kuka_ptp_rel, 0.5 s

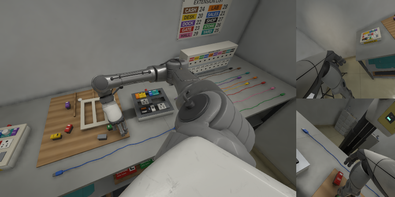R joints 41 61 -48 120 108 -97 -93, 426 -255 80, 1 0 -100, -92 38 0, 75, tips 11 5 134, 26 96 136, 7 97 135, -11 44 71. L joints 36 138 -59 133 103 -20 18, 406 562 310, 0 0 -100, -100 0 0, 104, tips 9 10 133, 25 -112 135, 6 -113 135, -11 -113 131. Torso joints 782. Base. Head -52 46. Camera 103 -63 642, 42 -55 -72, -79 -61 0

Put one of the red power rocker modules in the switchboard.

R: PTP_REL {A1 -2.29, A2 -2.42, A3 -2.26, A4 -3.01, A5 -4.36, A6 1.46, A7 -1.84}
R: GRIP(42.6)
R: SET_thumb({thumb_x 3.3, thumb_y 17.2, thumb_z -0.5})
R: SET_index({index_x 0.0, index_y -17.7, index_z 0.1})
R: SET_middle({middle_x 0.0, middle_y -18.2, middle_z 0.0})
